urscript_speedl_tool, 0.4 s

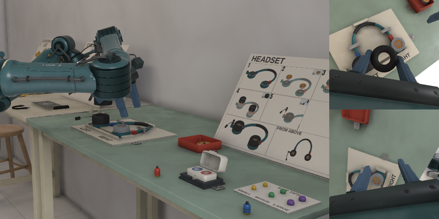R -98 236 1304, 27 96 12, -44 23 -87, 64. L -199 230 1461, 60 80 -8, -13 0 -99, 58. Camera 349, 0 18 98, 100 -1 0

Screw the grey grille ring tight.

speedl(in_tool([0.112, 0.087, -0.043, 0.39, 0.19, -0.53]), a=5) # right
rq_move(107) # right
speedl(in_tool([0.073, 0.094, 0.121, -0.09, 0.00, 0.12]), a=5) # left
rq_move(141) # left
